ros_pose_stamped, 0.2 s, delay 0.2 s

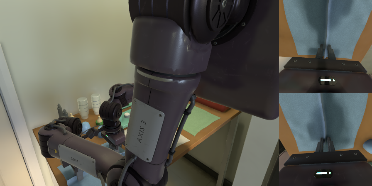R 420 109 13, 0 0 -100, 100 -7 0, 13. L 431 265 13, 0 0 -100, -100 7 0, 14. Base. Camera -71 437 556, 66 -63 -41, -70 -72 -1
right_pose: {position: {x: 0.4201, y: 0.1093, z: 0.0134}, orientation: {x: 0.732, y: 0.682, z: -0.001, w: 0.001}}
right_gripper: {position: 0.0132}
left_pose: {position: {x: 0.4305, y: 0.2649, z: 0.0134}, orientation: {x: 0.683, y: -0.730, z: 0.002, w: 0.001}}
left_gripper: {position: 0.0141}
base: {forward: 0.0000, left: 0.0000, turn_left: 0.000}

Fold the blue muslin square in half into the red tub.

right_pose: {position: {x: 0.4194, y: 0.1076, z: 0.0096}, orientation: {x: 0.732, y: 0.682, z: -0.002, w: 0.001}}
right_gripper: {position: 0.0092}
left_pose: {position: {x: 0.4300, y: 0.2651, z: 0.0104}, orientation: {x: 0.683, y: -0.730, z: 0.001, w: -0.002}}
left_gripper: {position: 0.0091}
